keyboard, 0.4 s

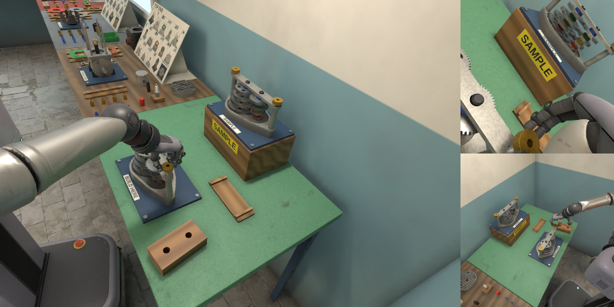R -111 475 469, 0 100 0, 75 0 66, 23, tips 14 20 104, 20 55 105, 5 56 106, -9 37 47. Base. Camera 636, 7 67 74, 99 -10 0

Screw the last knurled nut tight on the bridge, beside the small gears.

> f12 x15
